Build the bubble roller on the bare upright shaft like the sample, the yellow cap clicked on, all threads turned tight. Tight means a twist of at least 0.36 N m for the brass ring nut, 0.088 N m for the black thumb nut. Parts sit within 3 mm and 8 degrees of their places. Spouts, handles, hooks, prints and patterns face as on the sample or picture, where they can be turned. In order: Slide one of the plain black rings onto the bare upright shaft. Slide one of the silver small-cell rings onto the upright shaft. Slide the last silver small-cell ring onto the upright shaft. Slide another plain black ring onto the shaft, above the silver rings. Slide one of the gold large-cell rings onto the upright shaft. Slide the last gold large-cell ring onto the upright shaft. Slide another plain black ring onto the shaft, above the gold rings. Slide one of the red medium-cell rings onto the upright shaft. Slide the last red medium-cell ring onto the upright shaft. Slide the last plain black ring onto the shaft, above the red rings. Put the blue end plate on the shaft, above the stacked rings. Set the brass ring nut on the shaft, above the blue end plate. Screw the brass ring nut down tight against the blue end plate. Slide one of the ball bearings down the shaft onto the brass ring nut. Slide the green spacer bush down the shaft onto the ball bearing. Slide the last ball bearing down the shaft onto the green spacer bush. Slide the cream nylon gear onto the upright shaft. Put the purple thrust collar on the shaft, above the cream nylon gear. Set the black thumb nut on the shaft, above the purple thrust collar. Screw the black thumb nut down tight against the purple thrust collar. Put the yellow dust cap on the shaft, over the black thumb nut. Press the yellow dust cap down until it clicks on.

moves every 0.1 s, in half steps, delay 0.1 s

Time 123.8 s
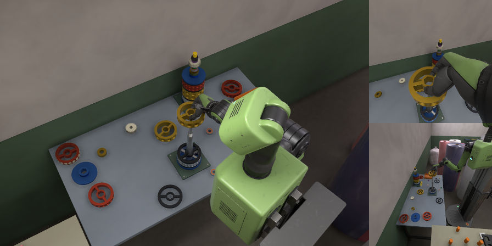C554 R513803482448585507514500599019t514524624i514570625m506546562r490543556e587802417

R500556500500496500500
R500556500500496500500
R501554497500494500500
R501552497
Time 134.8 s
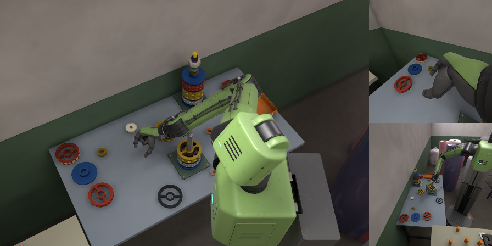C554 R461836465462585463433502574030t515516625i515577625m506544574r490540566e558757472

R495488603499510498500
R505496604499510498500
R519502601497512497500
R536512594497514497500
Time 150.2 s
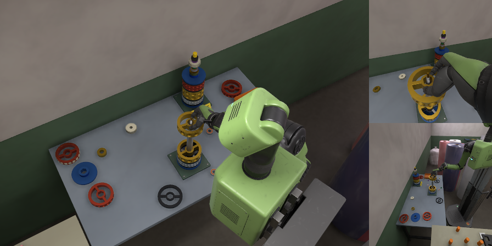C554 R514821482446584506509499600018t516524624i516570625m507545563r489543556e600797416

R502518499500498500500
hold
R499496498
hold
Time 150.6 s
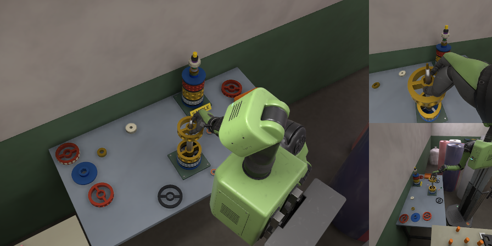C554 R514827482446584505507499600018t516524624i516570625m507545563r489543556e600797414

hold
hold
R502496499
hold
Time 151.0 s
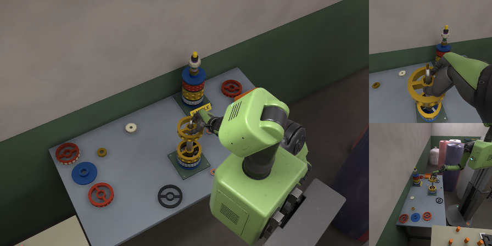C554 R514827482446584505507499600018t516524624i516570625m507545563r489543556e600797414

Rt501521494i502478493
hold
hold
R499508498
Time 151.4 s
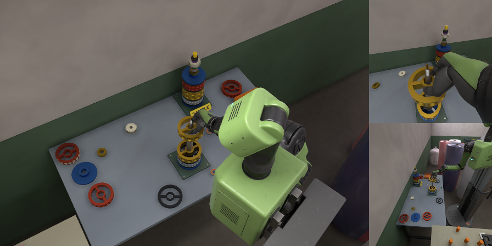C554 R514826482446584505507499600018t515524624i514570625m507545563r489543556e601797414

R500518500500498500500
R502520499
R501518497500498500500
R499522498500498500500
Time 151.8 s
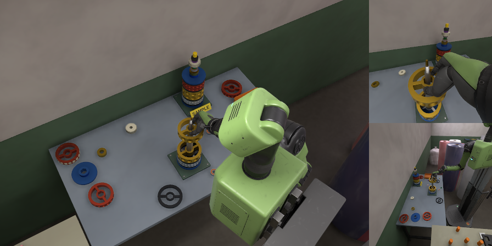C554 R514830482446584504506499600018t515524624i514570625m507545563r489543556e601797413

R500524500500498500500
R500522500500498500500
R499518498500498500500
R499518498
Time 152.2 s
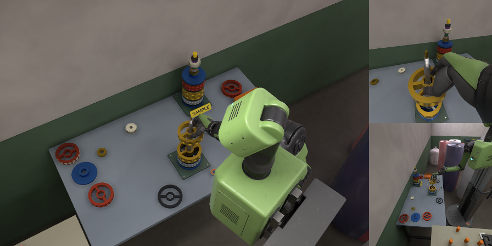C554 R514835482446584503504499600018t515524624i514570625m507545563r489543556e600798412

R502520499500498500500
R502522499
R502528499502498499500
R500540500502496499500
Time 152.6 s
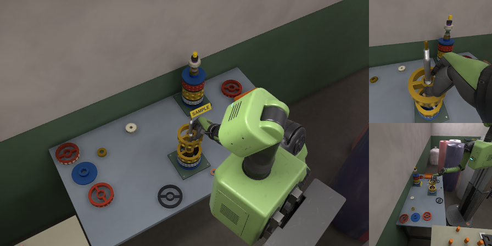C554 R514840482445584502503499600018t515524624i514570625m507545563r489543556e599799410

R500552500500496500500
R502560499500496500500
R502560499
R500552500500498500500
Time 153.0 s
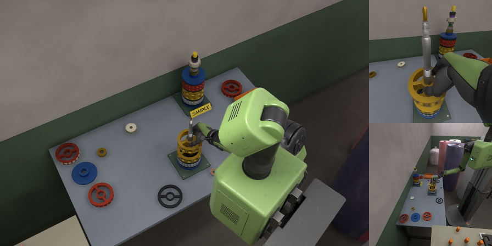C554 R514851482446584501500498600018t515524624i514570625m507545563r489543556e596800409

R500540500
R502528499
R502520499
R500510500
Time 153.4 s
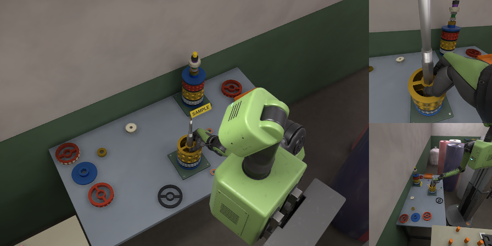C554 R514861482445584500499499600018t515524624i514570625m507545563r489543556e592801408

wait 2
R502500499t501516496i503483496
Rt500505499i501494499
Rt500499500i500501500
Rt500498500i500502500
Rt500497500i500503500
Rt500496500i500504500
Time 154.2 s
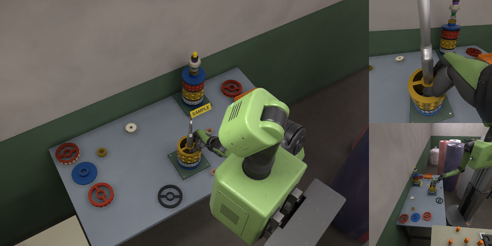C554 R514863482445584500499499600022t515522624i514572625m507545563r489543556e592801408

Rt500495500i500505500m500499505r500498504
Rm500499506r500499505
Rm500500507r500500506
Rm500500506r501499506
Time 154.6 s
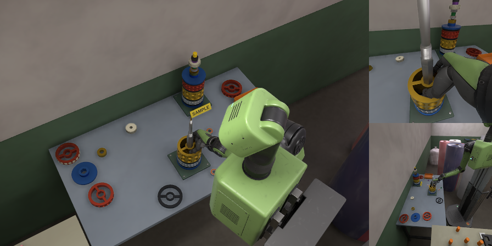C554 R514863482445584500499499600029t515517624i514577625m507544567r489541559e592801408

R499498498m500500505
R502484499r500499503
R508468499
R527464499500502500500r500500501
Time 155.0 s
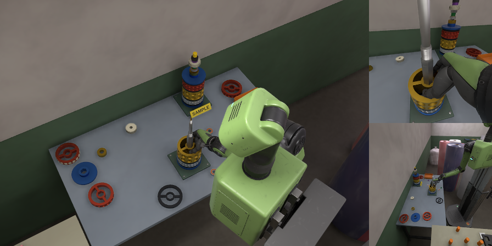C554 R514861482446584500499499600029t515516624i514577625m507544573r490540565e593801408

R547466501500504500500t500501500i500499500m500500501
R570474500504500501500t500506500i501494500m499500500
R585480501507494502500t500502500i500498500m500500501
R595478500511484503500t501507499i501494499m500500499r500500499
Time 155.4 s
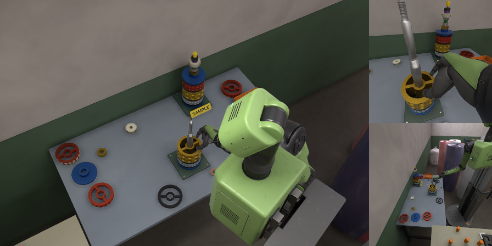C554 R524854482446584502500497600027t515518624i515576625m506544574r490540566e605796409

R595470500512474504500t500499500i500501500m500500501r500499500
R589466502509468503500
R580468507505466503500m500500501r500500501
R570472508500464500500
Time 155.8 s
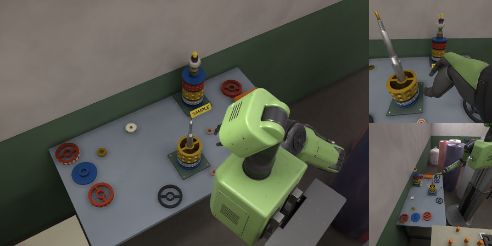C554 R545848482444583499483489598024t515520624i515574625m506544574r490540566e628778418

R565474510497464499500
R561474511495464497500
R559474512495464497500
R554474511495466497500
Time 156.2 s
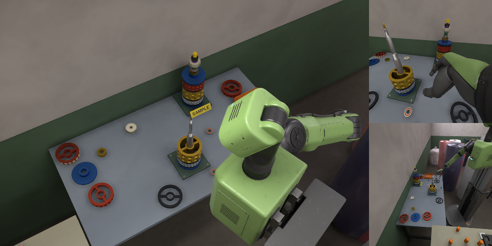C554 R560842484447583483457490590026t515519624i515575625m506544575r490540566e637757434

R554474509494468496500
R545476508496472495500
R534480506497478497500
R518488502
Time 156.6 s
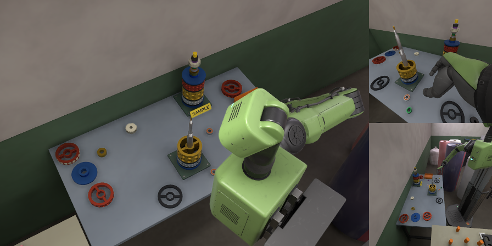C554 R572837486455583468436495577026t515519624i515575625m506544575r490540567e635743446

hold
R501498497500500500500
hold
B500500501
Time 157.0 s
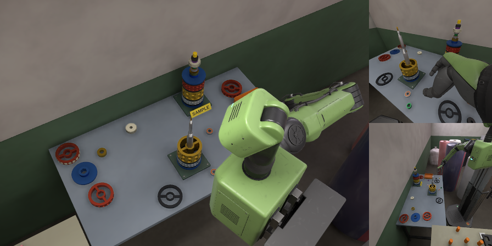C554 R574835486457583465433496574026t515519624i515575625m506544575r490540567e635741448

B500500511
B500500528
R496500501 B500500543
B500500545
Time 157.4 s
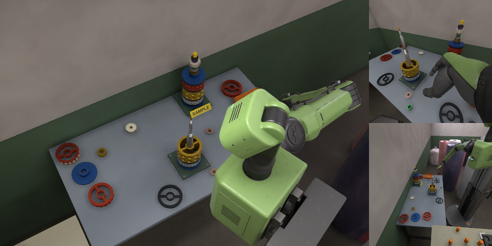C554 R570835486458583463430496571026t515519624i515575625m506544575r490540567e631741451

B500500535
B500500517
R504500499
hold
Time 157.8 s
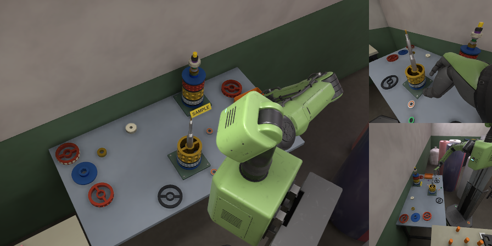C554 R555835488462583459423496563026t515519624i515575625m506544575r490540567e621741459

hold
hold
hold
hold
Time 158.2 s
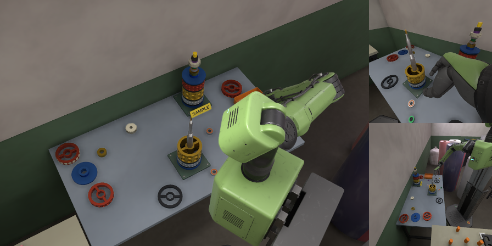C554 R556835488462583459423496564026t515519624i515575625m506544575r490540567e621741458

hold
hold
R500506500
R500516500e500516500
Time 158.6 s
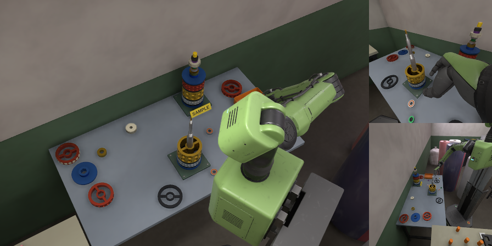C554 R556835488462583459423496564026t515519624i515575625m506544575r490540567e621741458

R500526500e500526500
R500538500e502536499
R498548501e501546497
R498556501e504552494
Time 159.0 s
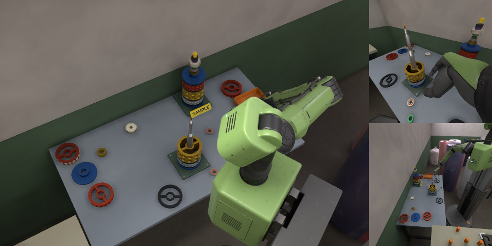C554 R556841487462583459423496564026t515519624i515575625m506544575r490540567e621746458

R498554501e503548495
R498552501e501546497
R497548503e500544500
R497550503e502544499
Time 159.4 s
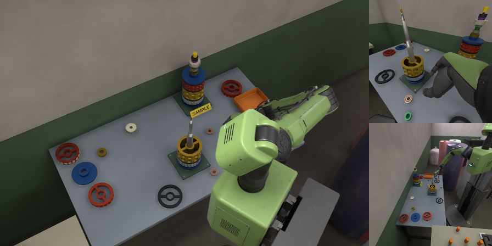C554 R556852487462584461424496565026t515519624i515575625m506544575r490540567e622757457

R497548503e500544500
R499546503e500542500
R499548503e500544500
R498550501e501544497
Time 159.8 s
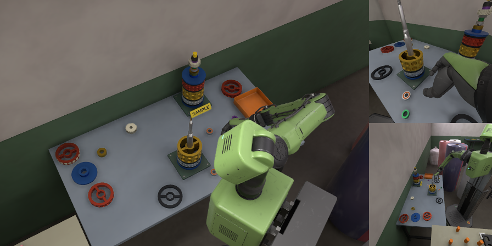C554 R556862487462584461424496565026t515519624i515575625m506544575r490540567e622767458

R498548501e500544500
R499548503e500544500
R499550503e501544497
R497546503e500544500
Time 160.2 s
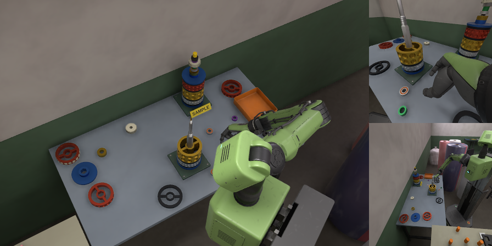C554 R556872487462584460424496565026t515519624i515575625m506544575r490540567e622777458

R496538501e497538505
R498526501e496528506
R500514500
hold
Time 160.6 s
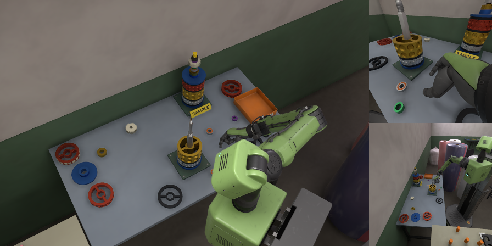C554 R556880488462583459423496564026t515519624i515575625m506544575r490540567e621785458

hold
hold
R500500500
hold
Rt500498500i500503500
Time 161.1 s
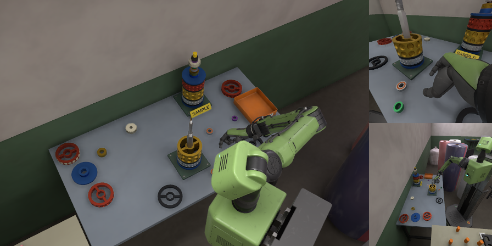C554 R556880488462583459423496564026t515519624i515575625m506544575r490540567e621786458

Rt500490501i499511501
Rt501482501i500518501
Rt500476499i500524498
Rt501482498i501516498
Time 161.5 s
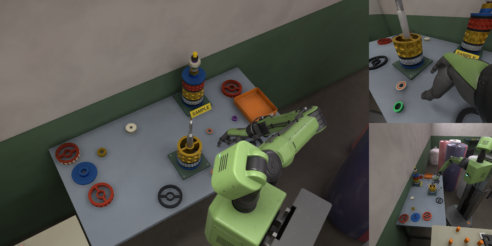C554 R556880488462583459423496564047t515505626i515590627m506544575r490540567e621786458

Rt500487498i501511498
Ri500505499
hold
Rt500504501i500499500
R516494509496500499500t500514501i500490502
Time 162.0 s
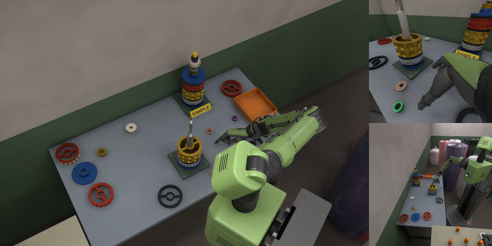C554 R556880488462583459423496564072t515488623i515606624m506544575r490540567e621786458

R539488523490500501500t500515500i500488502
R564488533488504502500t500512496i500485495
R586488537489506499500t500509491i500488492
R599494532491510499500t500511484i500488484
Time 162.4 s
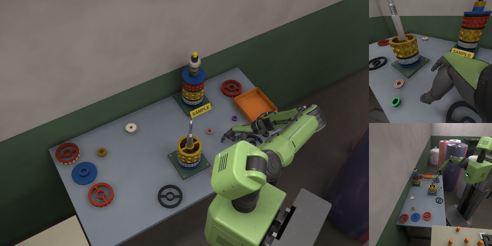C554 R564878492461580455424499565048t516504623i515591625m506544575r490540567e621785459

R601500525495514497500t501510486i501490487
R601512517499520496500t499502499i500499500m500500499r500500499
R601524511501524491500t499499499i500501499
R583526504499524492500t499500499i500500499
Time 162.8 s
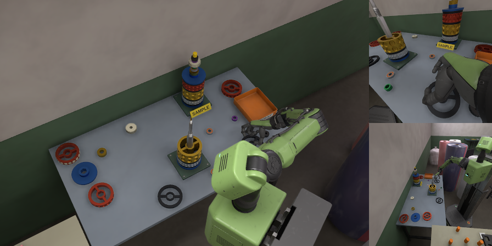C554 R586879498458579456431504572030t516516609i516578611m506544574r490540566e623788456

R559520499498520494500t500507497i501493496m500500498r500500499
R532512500499514496500t501511497i501490497m500500497r500500497
R511504501t501498499i500502499m500500499r500500499
R502500499t500496499i500502499m500500502r500500502
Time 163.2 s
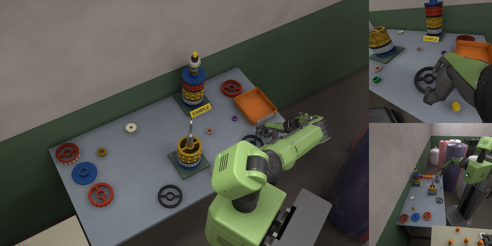C554 R600883499455581462443507582023t516521608i516573609m506544572r490540564e625792451

Rt500497499i500503499
hold
R483502506504498499500
R462506513507498496500
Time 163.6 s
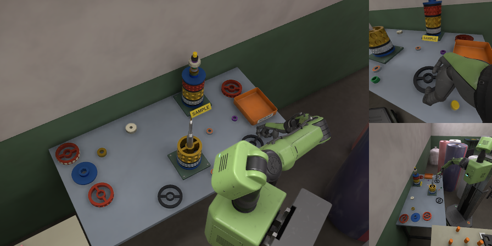C554 R600883499455581462443507582026t516518606i516575607m506544574r490540566e625792451

R454514515510500492500
R460526513514504491500
R475530508513506494500
R489532504511508496500
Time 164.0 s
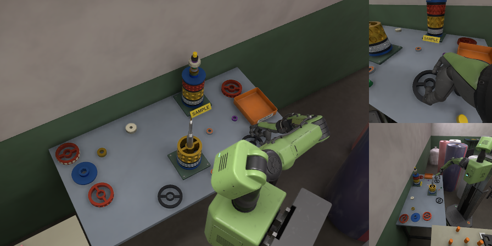C554 R592887502459585468444504583026t516518606i516575607m506544574r490540566e625791452

R496528501508510497500
R498520501504510499500
R500514500502510499500
R500512500502508499500
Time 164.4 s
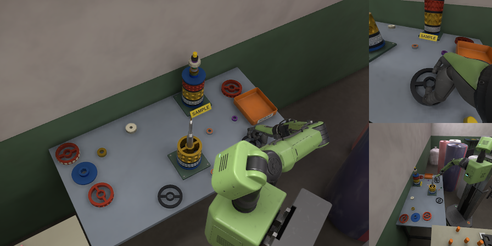C554 R590893503459588475449500586026t516518606i516575607m506544574r490540566e625796449

R500510500500508500500
R500510500500508500500
hold
R499502498
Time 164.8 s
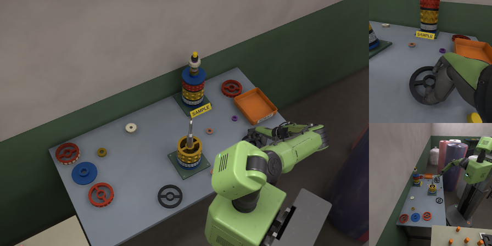C554 R590895503457588478455500589026t516518606i516575607m506544574r490540566e625798447

hold
hold
Rt500501500i500499500
Rt501509500i501490500
Rt501511500i501489501
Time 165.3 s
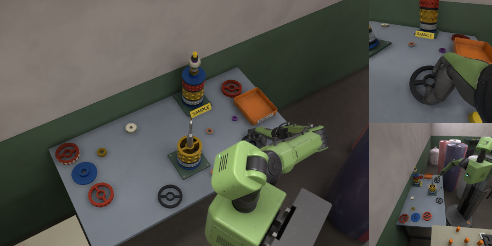C554 R590895503457588478455500589025t516519606i517575607m506544574r490540566e625799447

Rt501509500i501488500
Rt499498499i500499498
Rt500500498i501497497m500500498r500500498
Rt500502498i501496497m500500497r500500497
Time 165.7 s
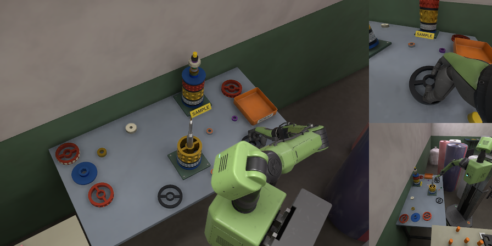C554 R590895503457588479455500589020t517522607i517569608m506544574r490540566e625799447

R500496500500498500500t500504499i501495499m500500497r500500497
R500488500500494500500t500505499m500500497r500500497
R500482500500488500500m500500497r500500497
R500476500500486500500m500500497r500500497
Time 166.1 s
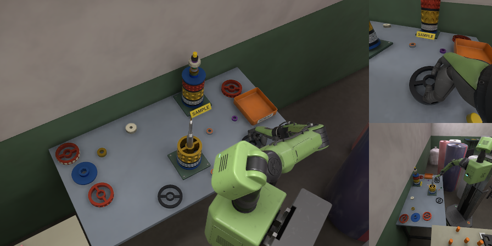C554 R590894503458588477452500588019t517522607i517569608m506544570r490540562e625798447

R500470500500482500500m500500497r500500497
R498464501500476500500
R497464499500476500500m500500497r500501497
R497468499500478500500
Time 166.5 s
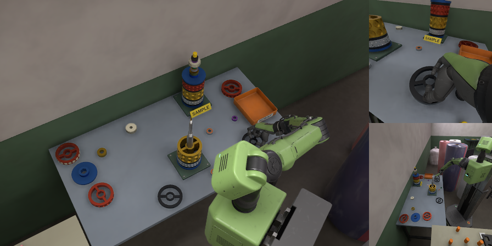C554 R590887503462588471439500579019t517522607i517569608m506544566r490540559e625793452

R500478500500486500500
Ri501494497m500501498r500501499
hold
hold
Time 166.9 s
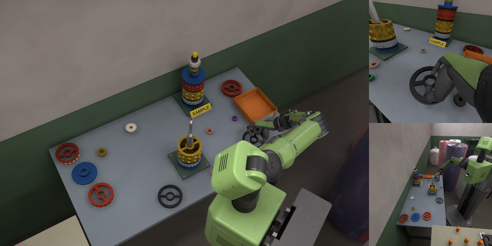C554 R590884503465588468433500574020t517522607i517569608m506545563r490542556e623789455

R499498498
R499490498e501492497
R500478500e501478497
R499466498e500466500
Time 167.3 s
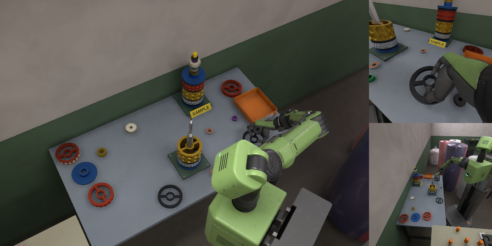C554 R590883503465588468433500574020t517522607i517569608m506545563r490542556e624788455

R499456498e500458500
R499446498e499452503
R500444500e497452505
R499446498e499454503
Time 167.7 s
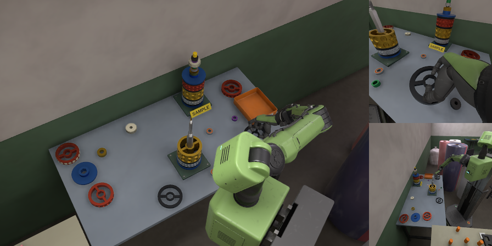C554 R590873503465587467432501574020t517522607i517569608m506545563r490542556e623779455

R501452496e500456500
R501452496e500456500
R499452498e500458500
R499452498e500456500
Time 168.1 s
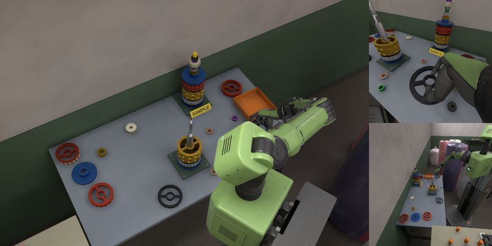C554 R591862503465587466432501574020t517522607i517569608m506545563r490542556e623769455

R499452498e500456500
R499450496e500456500
R499452496e500456500
R499452496e500456500
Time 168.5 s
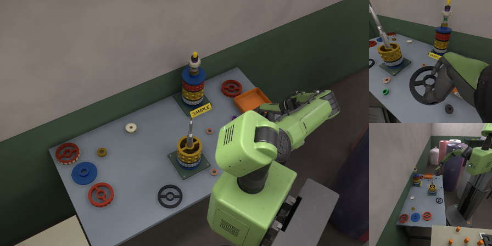C554 R590852503464587466432501574020t517522607i517569608m506545563r490542556e623759455

R499456498e501458497
R499466498e503464495
R499480498e503478495
hold
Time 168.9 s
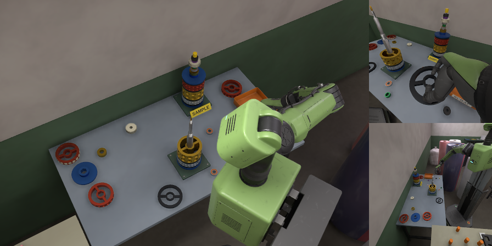C554 R590844502465588468433500574020t517522607i517569608m506545563r490542556e624750455

hold
hold
hold
hold
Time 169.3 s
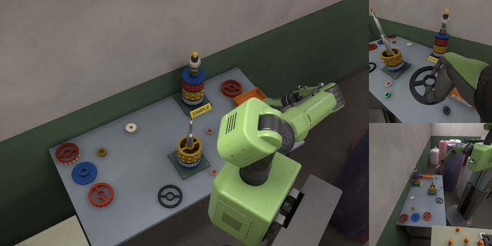C554 R590844502465588468433500574020t517522607i517569608m506545563r490542556e624749454

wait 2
R477500508500504500500
R452500514498510501500
R434498518498514501500
R427496520498516501500
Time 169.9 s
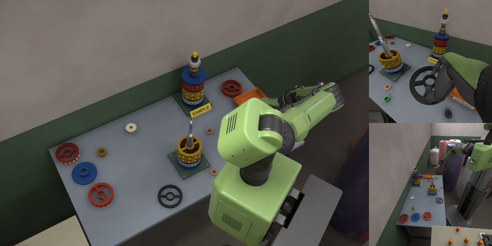C554 R586844504463587468436501577020t517522607i517569608m506545563r490542556e623749455

R425494521501518502500
R424494519501520502500
R425492515501522502500
R423488511501522502500
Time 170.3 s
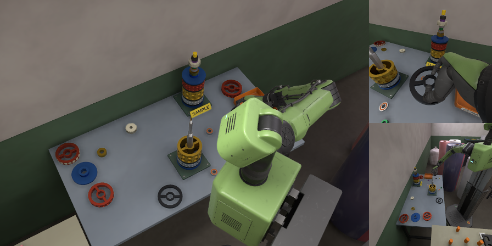C554 R569843508459587473446501584020t517522607i517569608m506545563r490542556e621748458

R424484506501524502500
R425480504503526501500
R427476503503526501500
R429468501504526501500
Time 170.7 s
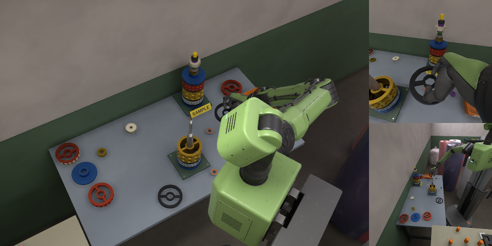C554 R552840511453587481463500593020t517522607i517569608m506545563r490542556e619748459

R432460500504524501500
R437454500507524502500
R441450499508524504500
R446444495508524506500
